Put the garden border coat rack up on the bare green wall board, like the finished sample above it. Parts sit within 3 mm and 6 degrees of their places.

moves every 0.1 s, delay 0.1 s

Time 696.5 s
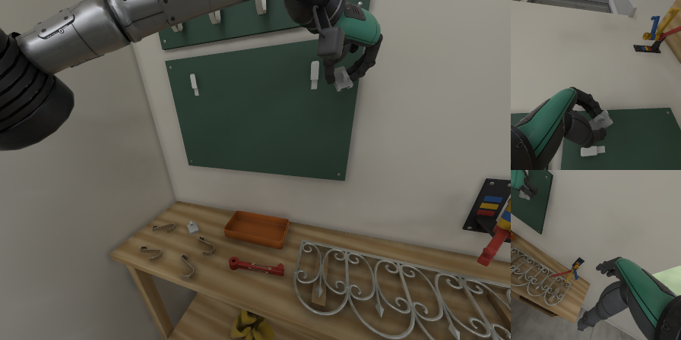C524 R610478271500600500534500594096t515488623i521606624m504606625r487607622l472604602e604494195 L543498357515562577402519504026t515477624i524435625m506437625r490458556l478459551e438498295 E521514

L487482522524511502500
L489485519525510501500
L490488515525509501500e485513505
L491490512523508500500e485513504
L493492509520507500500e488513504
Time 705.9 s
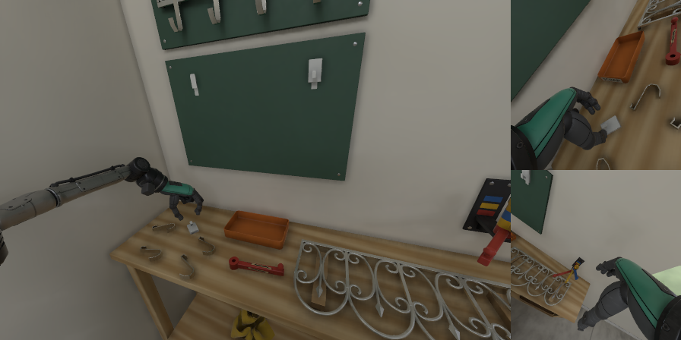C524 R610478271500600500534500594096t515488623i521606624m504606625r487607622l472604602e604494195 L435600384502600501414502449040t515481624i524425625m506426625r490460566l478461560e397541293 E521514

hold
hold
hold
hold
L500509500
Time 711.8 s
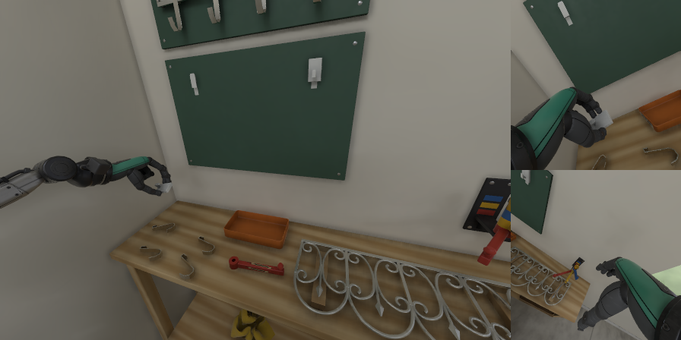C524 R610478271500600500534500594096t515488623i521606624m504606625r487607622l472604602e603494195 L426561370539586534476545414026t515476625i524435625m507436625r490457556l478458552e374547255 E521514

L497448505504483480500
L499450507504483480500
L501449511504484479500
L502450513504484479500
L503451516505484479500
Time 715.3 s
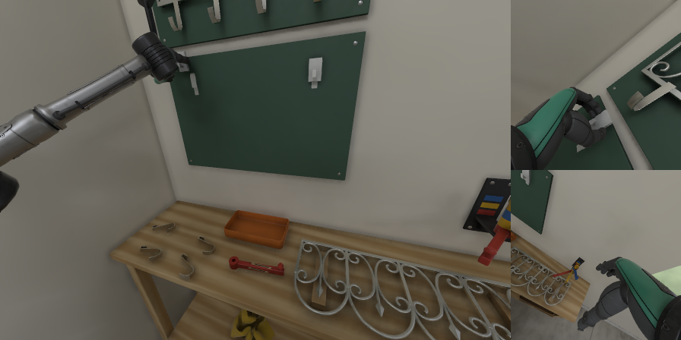C524 R610478271500600500534500594096t515488623i521606624m504606625r487607622l472604602e604494195 L446483406533500595594503467026t515476625i524435625m507436625r490457556l478458552e406523296 E521514

L506501510
L503501507
L501502503
L500504502
L500506502
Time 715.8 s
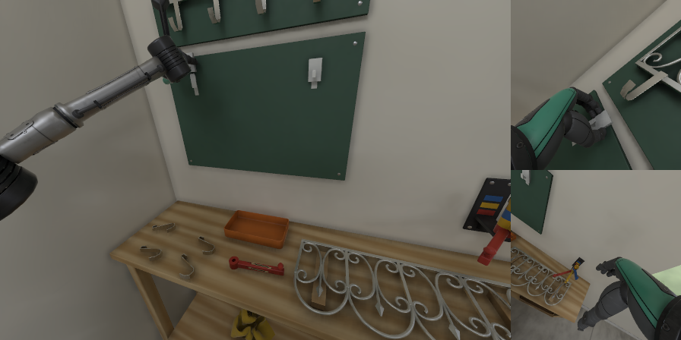C524 R610478271500600500534500594096t515488623i521606624m504606625r487607622l472604602e604494195 L449484409532501595595504468026t515476625i524435625m507436625r490457556l478458552e410523299 E521514

L501507502
L501507502
L501507502
hold
L501503502
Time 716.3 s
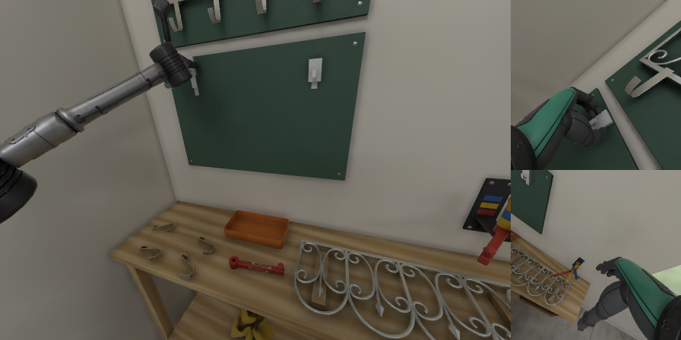C524 R610478271500600500534500594096t515488623i521606624m504606625r487607622l472604602e604494195 L449486409532500595595504468026t516476624i524435625m507436625r490457556l478458552e409524298 E521514

hold
hold
L500506501e498497498
L500510501e496499497
L500513500e496504499
L500515500e496506499
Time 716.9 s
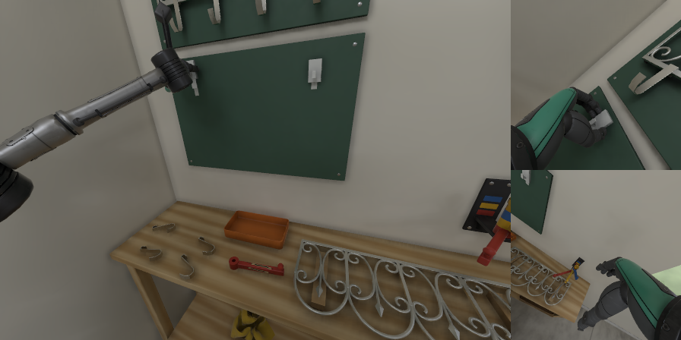C524 R610478271500600500534500594096t515488623i521606624m504606625r487607622l472604602e604494195 L449489409532500595595504468026t516476624i524435625m507436625r490457556l478458552e408524298 E521514

L500514500
L499513501
L500510500
L500509500
L500505501
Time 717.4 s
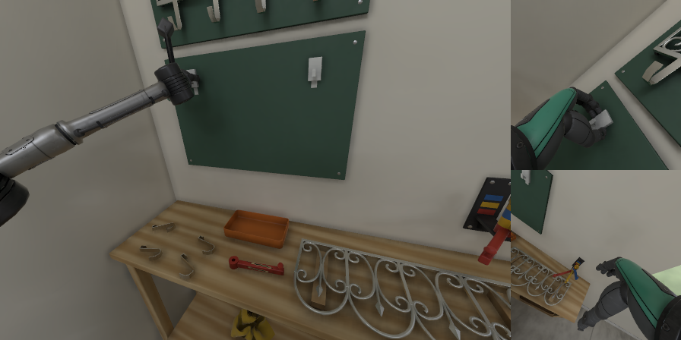C524 R610478271500600500534500594096t515488623i521606624m504606625r487607622l472604602e603494195 L449495408532501595595504468026t515476624i524435625m507436625r490457556l478458552e406526297 E521514

hold
Lt499491498i500503499m499506498
hold
Lt499493499i500502500m499504499
Lt500498500i500501500m500502500
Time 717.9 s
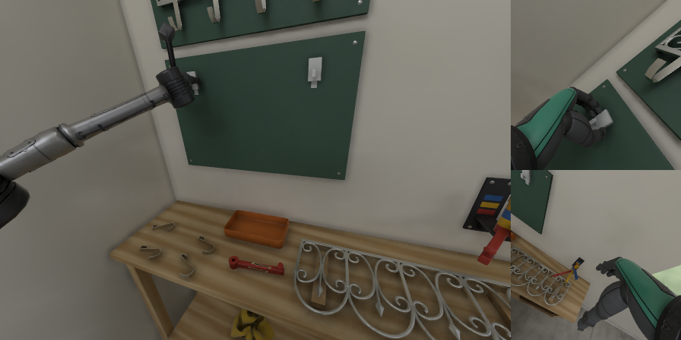C524 R610478271500600500534500594096t515488623i521606624m504606625r487607622l472604602e603494195 L449496409532500595595504468026t516476624i524435625m506436626r490457556l478458552e406527297 E521514

Lt500501500i499500500m501500500
Lt500501500i500499500m501499500
Lt500502500i500498500m500498500
L500501500t499502500i500497500m500497500
Lt499506500i500493500m500493500r500501501l500501501
Lt499508499i500492500m500490499r500502504l500502503
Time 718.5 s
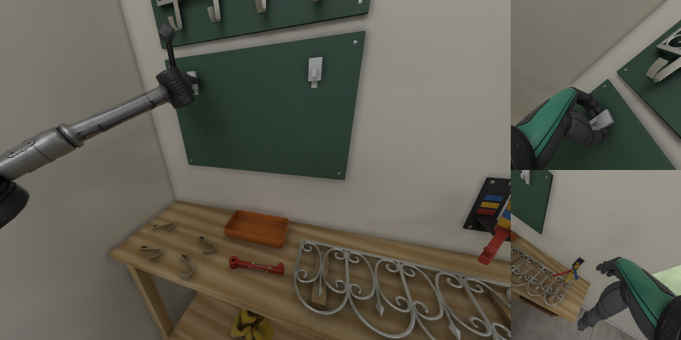C524 R610478271500600500534500594096t515488623i521606624m504606625r487607622l472604602e603494195 L449497409532501595595504468031t516478625i524432625m507433626r490457556l478458552e406527297 E521514

Lt499508499l500501503
Lr500502504l501501506
Lt500499500r500501505
Lt500496501l501501504
Lr500499503
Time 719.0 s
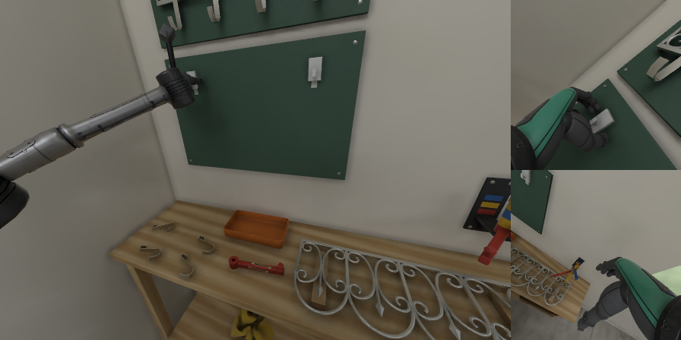C524 R610478271500600500534500594096t515488623i521606624m504606625r487607622l472604602e603494195 L449497409532501595595504468048t515487624i524425625m507423625r490460562l479460558e406527297 E521514

Lr500500502
Lt500498500
L499500499r500500501
L497500492
L494499484500500501500
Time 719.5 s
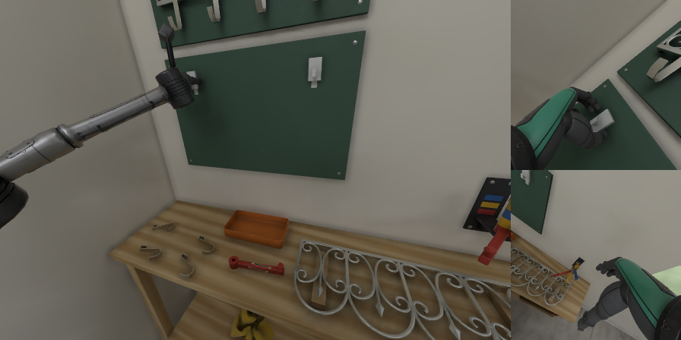C524 R610478271500600500534500594096t515488623i521606624m504606625r487607622l472604602e603494195 L449497408532501595595504468044t515482625i524424625m507423625r490460566l479461559e405527297 E521514

L491499479500502502500
L491499478499505504500t500503500i499497500m499498500
L493500478497509509500t500508500i499491500m499492500
L495502479495513514500t500514500i500486500m500487500
L499505479495517517500t500517500i500483500m500484500
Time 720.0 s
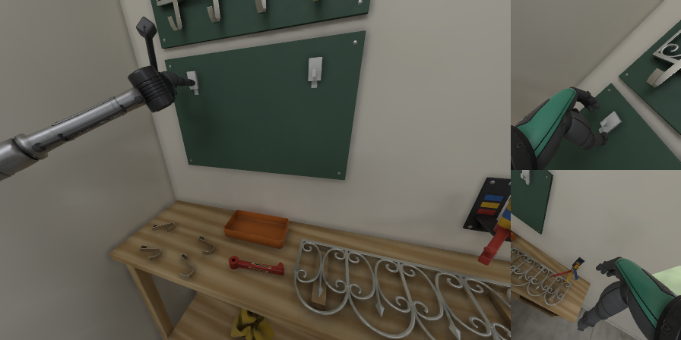C524 R610478271500600500534500594096t515488623i521606624m504606625r487607622l472604602e603494195 L446497398540507592591511460053t515487625i523419626m506419625r490460566l479461559e396530290 E521514

L504508479495519518500t500513500m500487500
L510512479496520518500i500493500m500493500
L515515480497520518500
L521519482498520518500t500501500
L525522483498520518500
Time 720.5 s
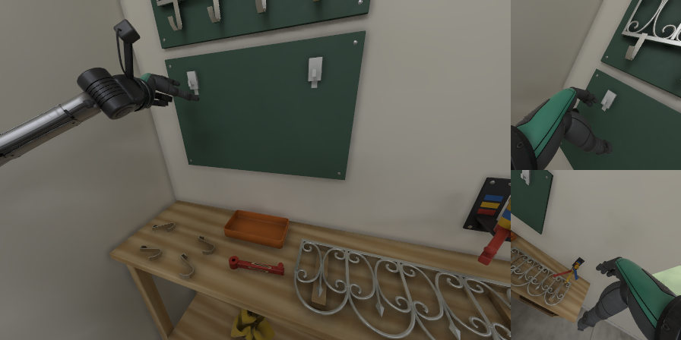C524 R610478271500600500534500594096t515488623i521606624m504606625r487607622l472604602e603494195 L451504386562529573565533432084t515502625i524403626m506404625r490460566l479461559e386534279 E521514

L530526484498520518500
L533528484499521518500
L538530484500521518500e502499501
L540532485501521518500e504497504
L544533485501521517500e507496509
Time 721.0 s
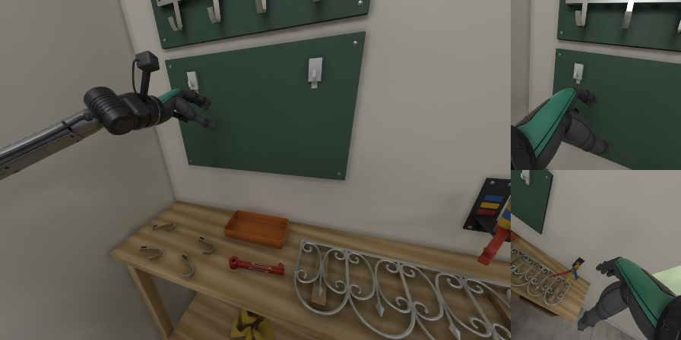C524 R610478271500600500534500594096t515488623i521606624m504606625r487607622l472604602e604494195 L469519377571552548524546415084t515503625i524403626m506404625r490460566l479461559e384537277 E521514

L546536485502522517500e510496512
L548536484502522516500e512495517
L549537484503522515500e515494519
L550538484503522515500e518494522
L550537483504522515500e522494524
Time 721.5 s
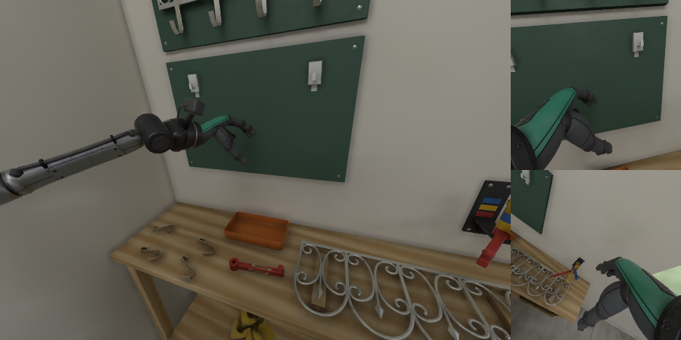C524 R610479272500600500534500594096t515488623i521606624m504606625r487607622l472604602e604495195 L493540369567571524477550417084t515503625i524403626m506404625r490460566l479461559e389535284 E521514

L550537482504522515500e525496524
L550536481505523514500e530498526
L551535480505523513500e533500526
L550535478505523513500e537503526
L549535477505523513500e540507525
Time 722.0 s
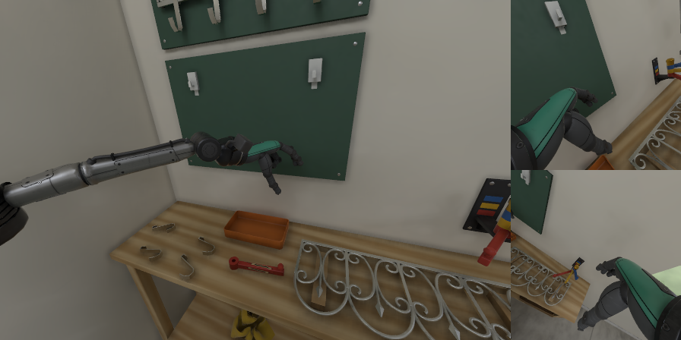C524 R610478271500600500534500594096t515488623i521606624m504606625r487607622l472604602e604494195 L519558358552585505435544438084t515503625i524403626m506404625r490460566l479461559e403532297 E521514

L548534476505523512500e542510523
L547534474506524512500e544510520
L546531473506524512500
L544529471506524512500
L542529469506523512500
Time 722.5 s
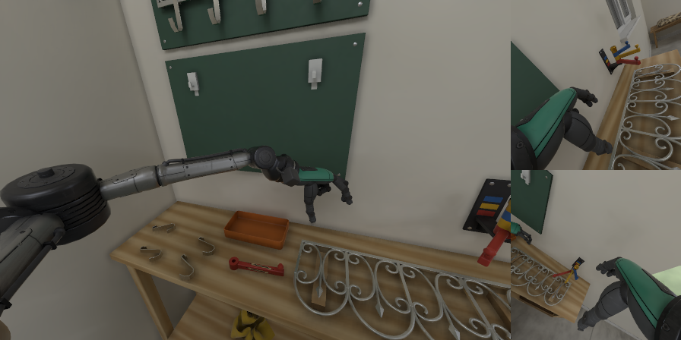C524 R610478271500600500534500594096t515488623i521606624m504606625r487607622l472604602e604494195 L542576345532595496408530476084t515503625i524403626m506404625r490460566l479461559e426537308 E521514

L540527468506523511500
L538526467505523511500e552505503
L535523467505523511500e552503499
L531520468505521510500e550503496
L524515474504517508500
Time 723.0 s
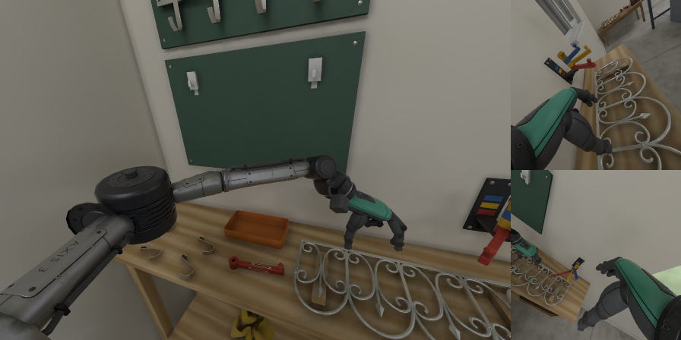C524 R610478271500600500534500594096t515488623i521606624m504606625r487607622l472604602e603494195 L561590329510599496402510518084t515503625i524403626m506404625r490460566l479461559e452541310 E521514

L517511480503512506500
L512507486503509504500
L508505489502507503500
L504503494
hold
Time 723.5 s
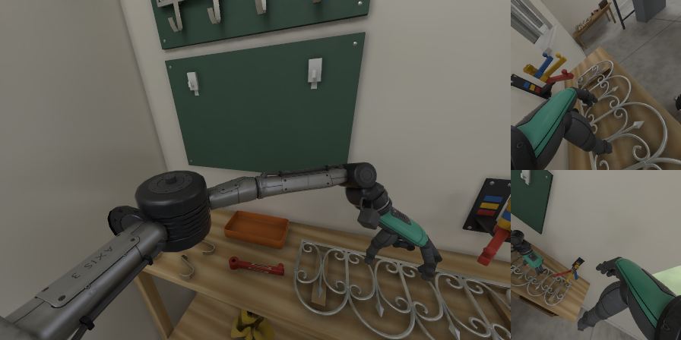C524 R610478271500600500534500594096t515488623i521606624m504606625r487607622l472604602e604494195 L568595320500600500407500537084t515503625i524403626m506404625r490460566l479461559e467542307 E521514

L500499500
hold
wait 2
L501510501
L501521501
L501530501
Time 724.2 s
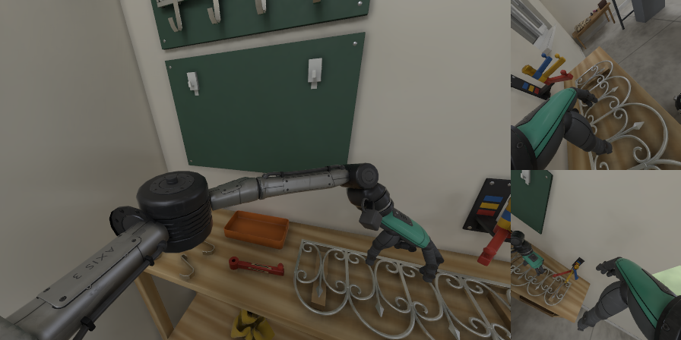C524 R610478271500600500534500594096t515488623i521606624m504606625r487607622l472604602e604494195 L568596320500600500407500537084t515503625i524403626m506404625r490460566l479461559e468543307 E521514

L501531501501500500500e504513498
L501529500e503511498
L500522500e503509498
L499516500e501509499
L500510500e501505499
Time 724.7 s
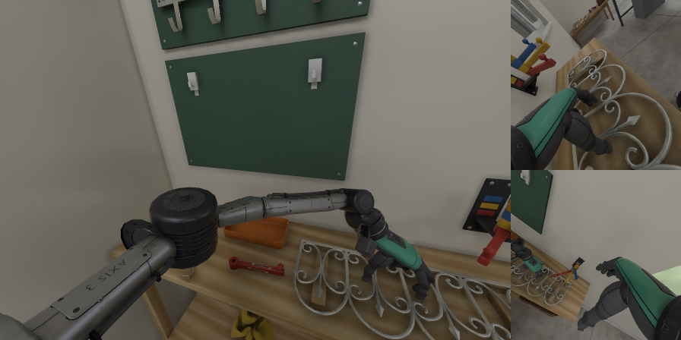C524 R610478271500600500534500594096t515488623i521606624m504606625r487607622l472604602e604494195 L569611321500600500407500537084t515503625i524403626m506404625r490460566l479461559e470550306 E521514

hold
L500501500
hold
Lt500496500i500504500m500505500
hold
Li500504500m500505500
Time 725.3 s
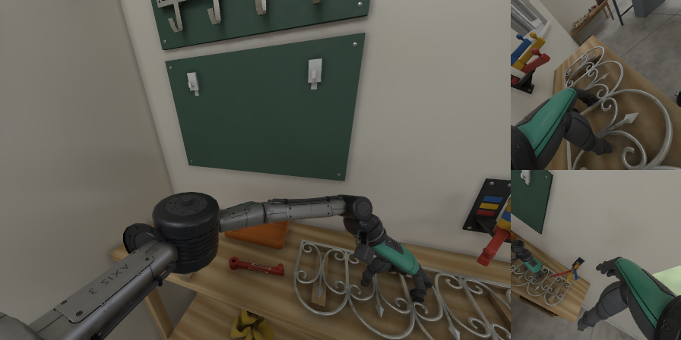C524 R610478271500600500534500594096t515488623i521606624m504606625r487607622l472604602e604494195 L569613321500600501407500537083t515502625i524404626m506405625r490460566l479461559e470551306 E521514

Lt500497500i500504500m500505500
Lt500497500i500504500m500505500
Lt500497500i500504500m500505500
Lt500497500i500504500m500505500
Lt500497500i500504500m500505500
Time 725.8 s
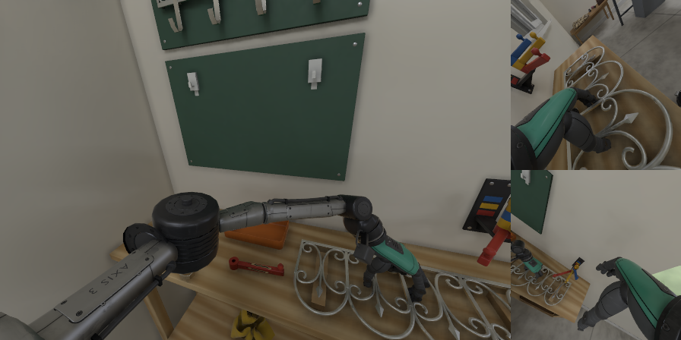C524 R610478271500600500534500594096t515488623i521606624m504606625r487607622l472604602e604494195 L569613321500600501407500537069t515497625i524411626m506413625r490460566l479461559e470551306 E521514

L500500500t500497500i500504500m500505500
Lt500496500i500504500m500505500
Lt500501500i500504500m500499500
Lt500499500i500500499m500501500
Lt500493500i500502500m500504499r500500499l500500499
Lt501485500i500505500m500508499r500500497l500500497
Lt501482499i499508500m500508498l501500497
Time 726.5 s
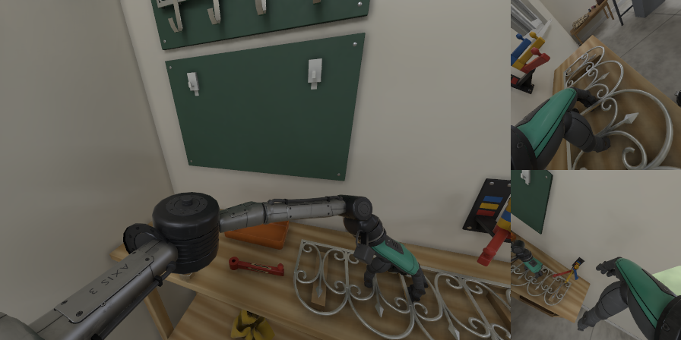C524 R610478271500600500534500594096t515488623i521606624m504606625r487607622l472604602e604494195 L569614321500600501407500537062t515494625i524416625m506418625r490460566l479461559e470551306 E521514

Lr500500497
L500497500t500483498i499510499m500510498r500500497l501499498
L500494500i499511499l500500498
L500490500r500500497l500500498
L500486500t501484499m500507499r500500497l500500498
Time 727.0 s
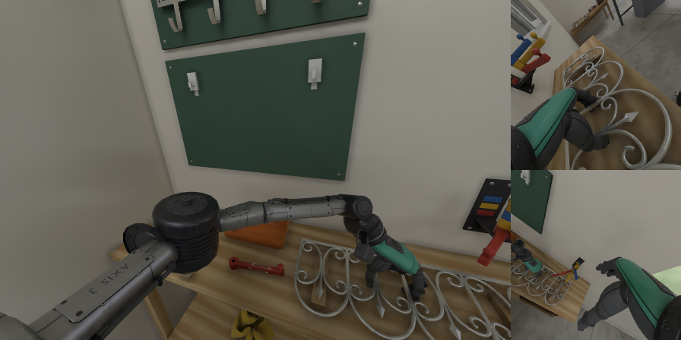C524 R610478271500600500534500594096t515488623i521606624m504606625r487607622l472604602e604494195 L569613321500600501407500537056t515490624i523417625m506422625r490460561l479460555e470551306 E521514

L500482499
L500479499m500505499r500499498l500499498
L500479500
L499482500
L499488500r499499499l500499499
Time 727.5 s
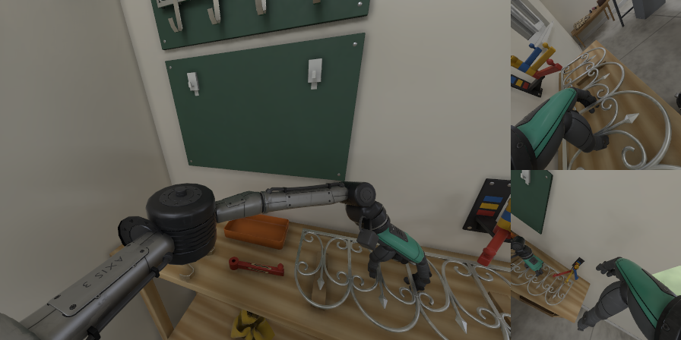C524 R610478271500600500534500594096t515488623i521606624m504606625r487607622l472604602e604494195 L569604321500600501407500536055t515490624i523417625m506423625r490459558l479460552e469547307 E521514

L500493500
hold
Lt502484499r500499499l500499499
hold
hold
L493497498501502501500
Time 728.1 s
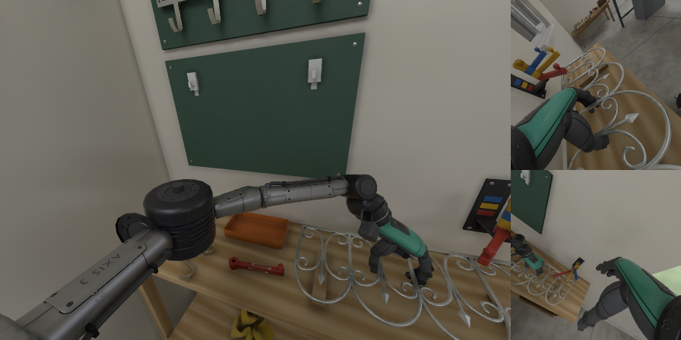C524 R610478271500600500534500594096t515488623i521606624m504606625r487607622l472604602e604494195 L569601321500600501407500537055t515491624i523417625m506423625r490458556l478458551e469546307 E521514

L486495496502505503500e491490503
L476490495504508505500
L470485494506511507500
L467481496508513509500
L467478498508515511500
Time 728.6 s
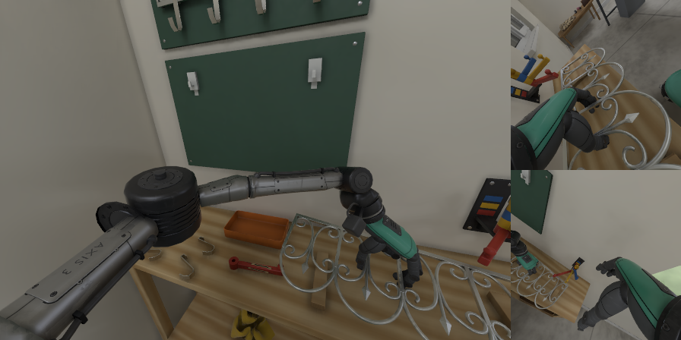C524 R610478271500600500534500594096t515488623i521606624m504606625r487607622l472604602e604494195 L558597319492599508413489548055t515491624i523417625m506423625r490458556l478458551e463541308 E521514

L469476501508515512500
L471475503508515511500e494476498
L473475503508515511500e496476497
L475475505508515512500
L477476506508515512500
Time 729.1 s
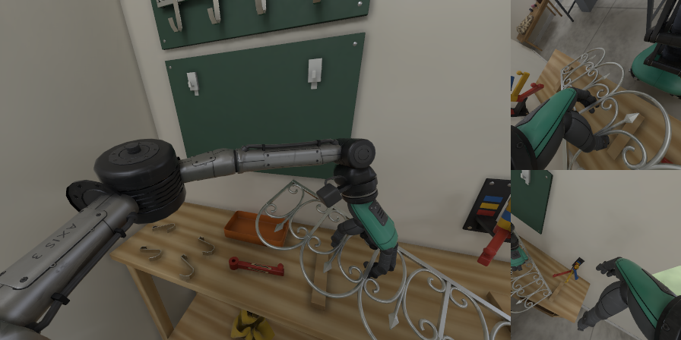C524 R610478271500600500534500594096t515488623i521606624m504606625r487607622l472604602e604494195 L543585320478594527432466565055t515491624i523417625m506423625r490458556l478458551e459530308 E521514

L478475507508515512500
L479476507508515512500
L480477507508515512500
L481478507508515511500
L482478508508514511500
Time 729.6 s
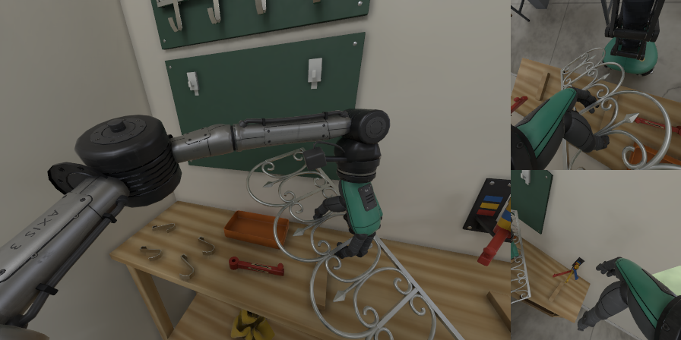C524 R610478271500600500534500594096t515488623i521606624m504606625r487607622l472604602e604494195 L531572325470583547460444573055t515490624i523417625m506423625r490458556l478458551e459522306 E521514

L482479509508514512500e501482493
L483480509508514512500
L484480509508514512500
L484481509508514512500
L484482510508514513500
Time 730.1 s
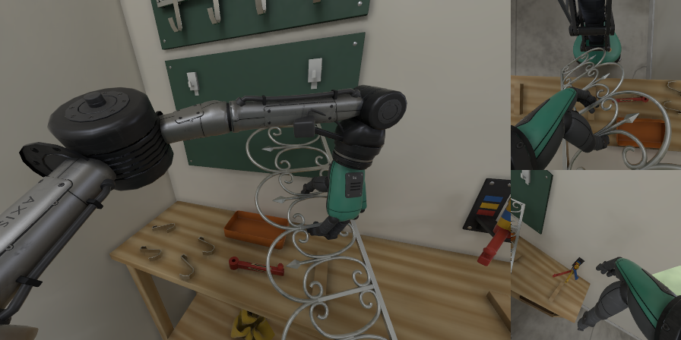C524 R610478271500600500534500594096t515488623i521606624m504606625r487607622l472604602e603494195 L523562330468568566492429570055t515490624i523417625m506423625r490458556l478458551e459514303 E521514

L484483510508514513500e498483492
L485483509507514512500e497478489
L485483509507514512500e496479489
L486484510507514512500e496480488
L486485511508514513500e496481488
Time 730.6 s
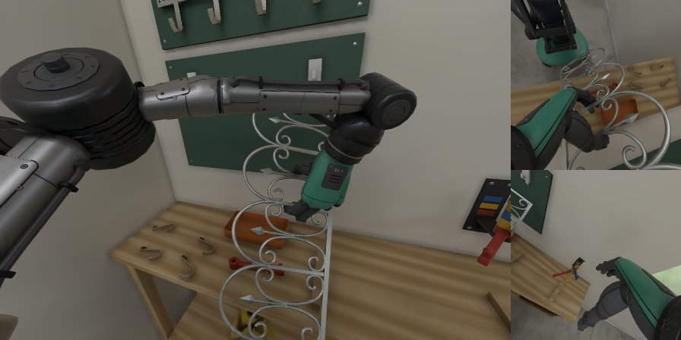C524 R610478271500600500534500594096t515488623i521606624m504606625r487607622l472604602e604494195 L515553336474552581525422558055t515490624i523417625m506423625r490458556l478458551e457505299 E521514

L486485511508513513500e495485491
L486486511507513513500e493490494
L486486511507513513500e491491495
L487488511507513513500e491492495
L488486512507513513500
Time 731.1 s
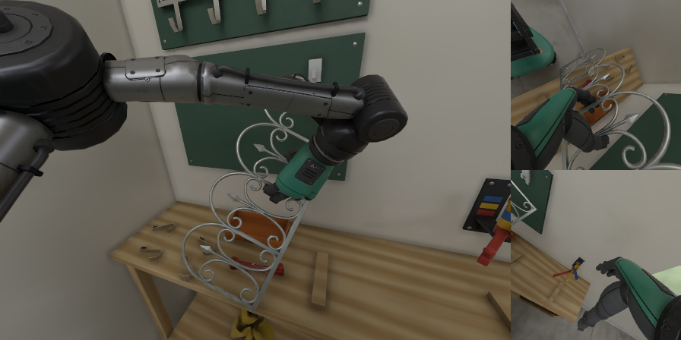C524 R610478271500600500534500594096t515488623i521606624m504606625r487607622l472604602e604494195 L508545343485535592554425537055t515490624i523417625m506424625r490458556l478458551e454498295 E521514

L488488512507513513500
L487487513508513514500
L488488513508512514500
L488488514507512514500
L489489514507512514500
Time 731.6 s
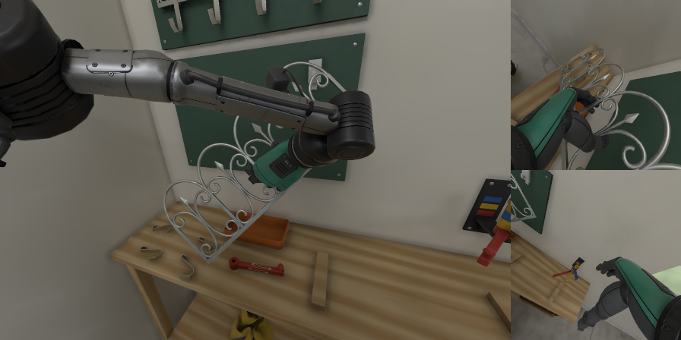C524 R610478271500600500534500594096t515488623i521606624m504606625r487607622l472604602e604494195 L503538350500520598577437513055t515490624i523417625m506424624r490458556l478458551e448495293 E521514

L489488515507512514500
L489488516508512514500
L489487517508511515500i500510500m499504500r500499499
L490488518508511515500e483503500
L491487519508511515500e479510506
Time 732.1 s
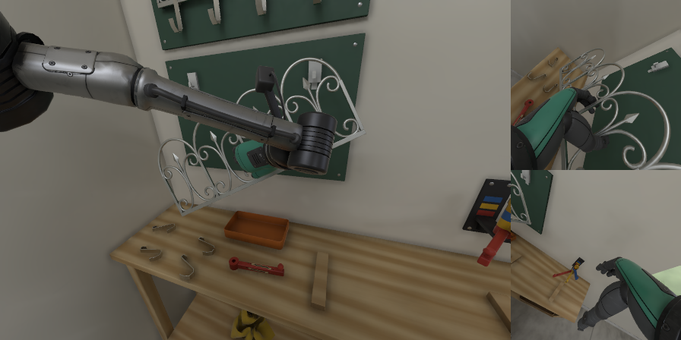C524 R610478271500600500534500594096t515488623i521606624m504606625r487607622l472604602e604494195 L498532358517509598591460488055t515490624i523417625m506424625r490457556l478458551e440492290 E521514

L491487520508511515500e478511506
L492485522508510515500e481508503
L492485522508508515500e483509503
L495486520507507513500e485511505
L496488516505505510500e487511505
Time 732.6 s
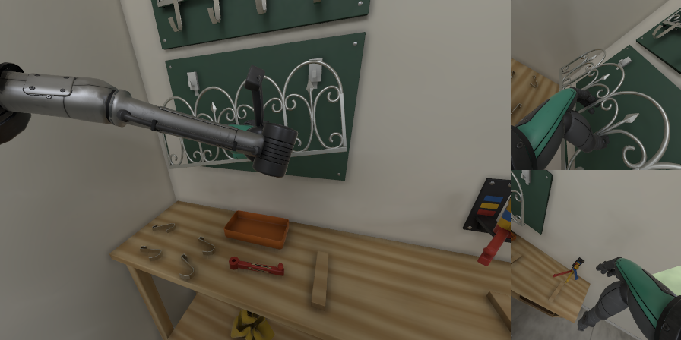C524 R610478271500600500534500594096t515488623i521606624m504606625r487607622l472604602e604494195 L494524369532503595594488468055t515490624i524416625m506424625r490457555l478458551e430497292 E521514

L497491512504503507500
L498493509503502505500
L499495505502502503500
hold
hold
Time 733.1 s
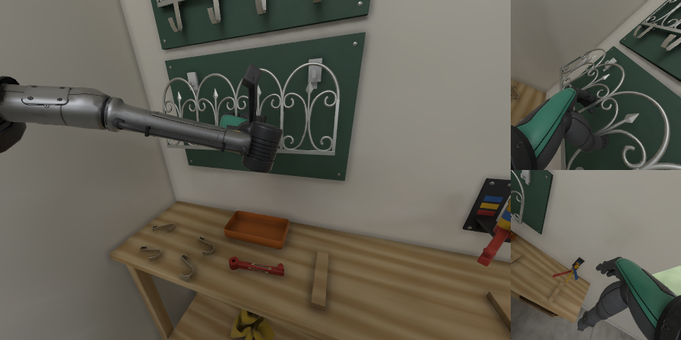C524 R610478271500600500534500594096t515488623i521606624m504606625r487607622l472604602e604494195 L494521374537501593593499463055t515490624i524416625m506424625r490457555l478458551e426499293 E521514

hold
hold
L504500509503500500500
L508500518505500499500
L511501524505500499500
L510500524504501499500
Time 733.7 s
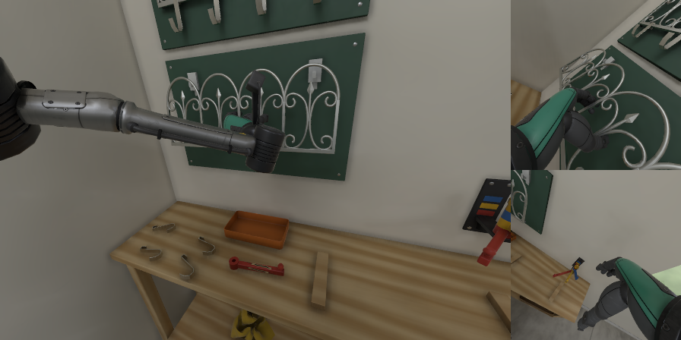C524 R610478271500600500534500594096t515488623i521606624m504606625r487607622l472604602e604494195 L496521379537497593593500463055t515490624i524416625m506424625r490457555l478458551e429500295 E521514

L509500520
L506499515
L504499510
L503499508
L502502504500500500500
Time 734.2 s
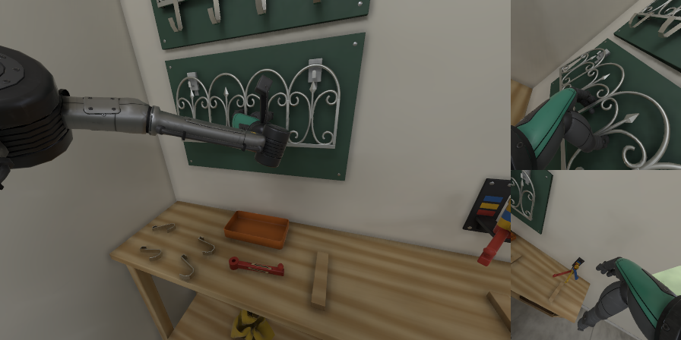C524 R610478271500600500534500594096t515488623i521606624m504606625r487607622l472604602e604494195 L499521388538494592593500462054t515490624i524416625m506424625r490457555l478458551e435503298 E521514

L501504502
L500506500
L499507499
L499508499
L499507500
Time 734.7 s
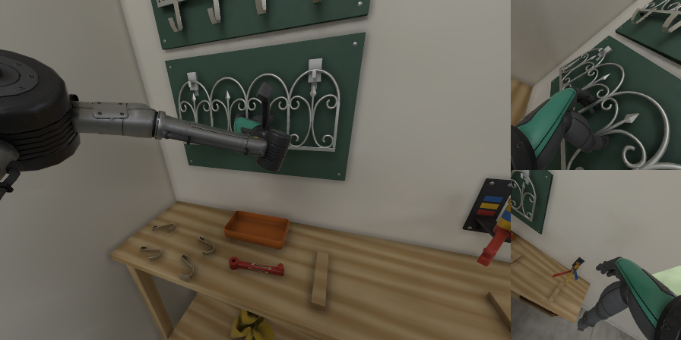C524 R610478271500600500534500594096t515488623i521606624m504606625r487607622l472604602e604494195 L500524388538494592593500462054t515490624i524416625m506424625r490457555l478458551e436504299 E521514

L500504500
hold
hold
Lt500492500i500506500m500502500
Lt499500500i500501500m500501500
Lt500501500i500499500m500499500
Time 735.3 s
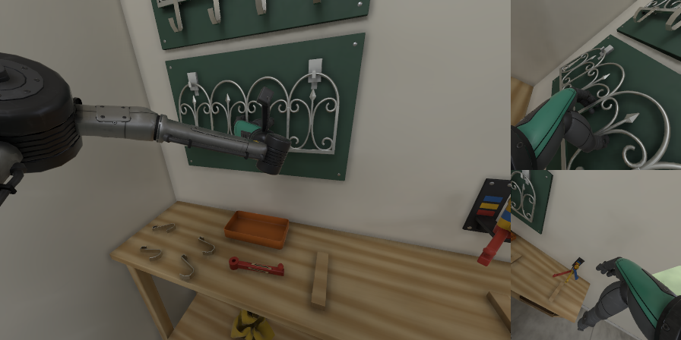C524 R610478271500600500534500594096t515488623i521606624m504606625r487607622l472604602e604494195 L500525389538494592593500462055t516490624i524416625m506424625r490457555l478458551e436505300 E521514

Lt500501500i500498500m500498500
Lt500501500i500498500m500497500
Lt500502500i500498500m500497500
Lt500508500i500492500m500488500r500501504l500502503
Lt500512500i500488500m500483500l500501503
Lt500508500i500492500r500502507l501502506
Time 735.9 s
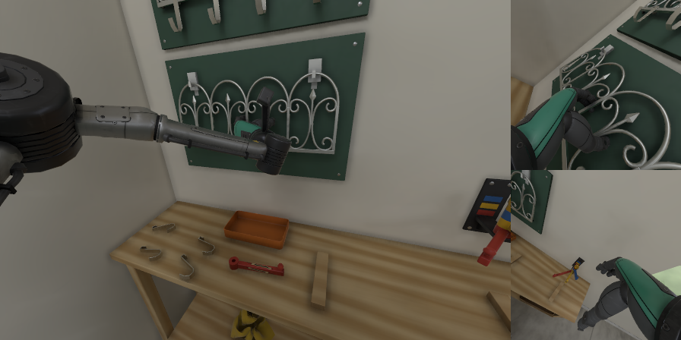C524 R610478271500600500534500594096t515488623i521606624m504606625r487607622l472604602e604494195 L500525389538494592593500462065t515494624i524411625m506418626r490457556l478458551e436505299 E521514

Li500498500r500501503l501501503
Lr500500502
Lr500500502l500500502
hold
hold
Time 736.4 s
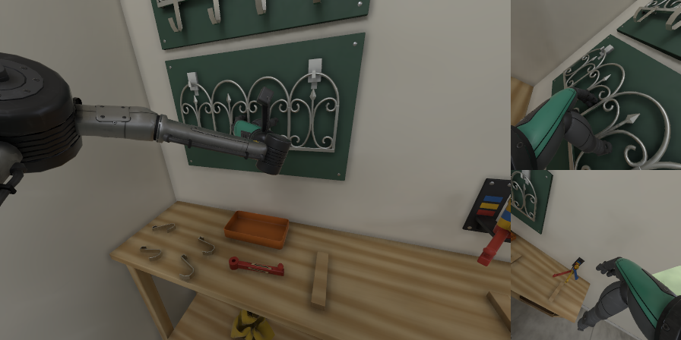C524 R610478271500600500534500594096t515488623i521606624m504606625r487607622l472604602e604494195 L500525389538494592593500462083t515502624i524404626m506404625r490459562l478460556e436505300 E521514

L497500491r500500502l500500502
L493500482
L490499476
L490499476500499499500t500496500i500502500m501503500r500501501l501501501
L493500481501498494500t500491500i500508500m501508500
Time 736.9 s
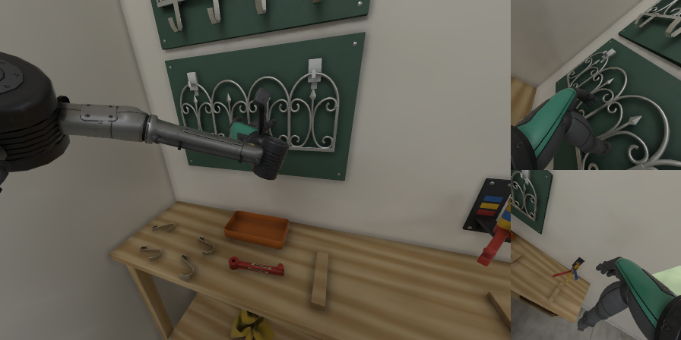C524 R610478271500600500534500594096t515488623i521606624m504606625r487607622l472604602e604494195 L497526383538494592593500462083t515502624i524404626m506404625r490459565l478460559e432504298 E521514

L496501488503497489500t500487500i500511500m500512500
L499503493504495483500t500488500i500511500m500512500
L500504496505494479500t500488500i500511500m500512500
L500505497505493476500t500489500i500512500m500512500e512511509
L499506497506492475500t500490500i500512500m500512500e515511509
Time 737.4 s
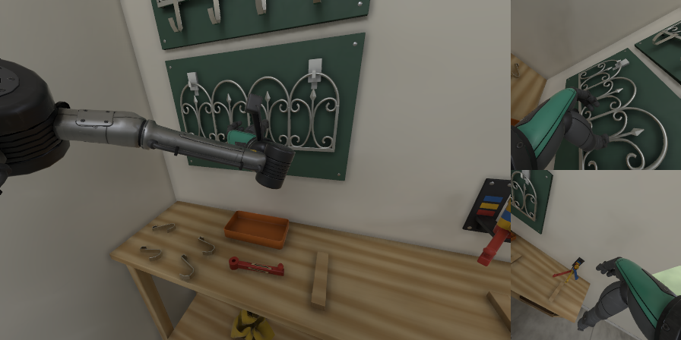C524 R610478271500600500534500594096t515488623i521606624m504606625r487607622l472604602e604494195 L495526376529482594593481468054t515487624i524418626m506419626r490460566l479461560e432506299 E521514

L499506497507491474500t500491500i500513500m500512500e515512509
L499507497507491475500t500491500i500513500m500513500
L499509498507491475500t500490500i500506500m500506500
L499510498507491475500t500494500i499503500
L498510499508490475500t500496499i499504499m500503499l500500499
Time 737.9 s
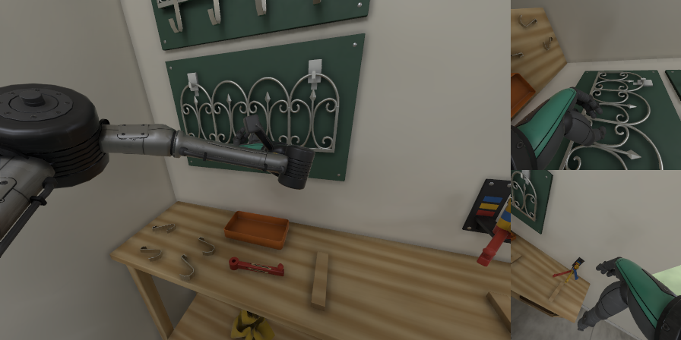C524 R610479271500600500534500594096t515488623i521606624m504606625r487607622l472604602e604494195 L493529375502464593580445477021t515473624i524436626m506437626r490460566l479461560e440513304 E521514

L498510499508490476500t499500500i500503500m500502500l500499500
L497511499508490476500t500499499i500502499m500502499
L497512499508489476500t500492498i500503499m500503498r500499499l500500499
L496513499508489476500t500500501i500501500m500501500r500499500l500501500
L496513500508489477500t500496500i500503500m500502500r500500499l500500499
